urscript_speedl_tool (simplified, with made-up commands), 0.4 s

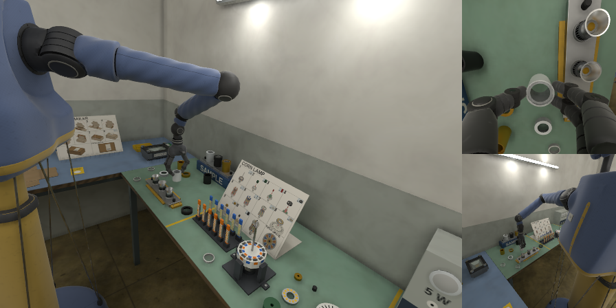R -267 629 1278, 0 100 1, -83 1 -56, 43, tips 0 -33 176, 15 33 178, -15 32 178. Base. Camera 730, 4 36 93, 100 -10 0

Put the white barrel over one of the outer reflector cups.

speedl(in_tool([-0.064, 0.116, -0.119, -0.01, 0.00, -0.70]), a=5)
rq_move(207)
set_thumb([0.000, 0.000, 0.000])
set_index([0.000, 0.000, 0.000])
set_middle([0.000, 0.000, 0.000])
set_base([0.000, 0.000, 0.000])
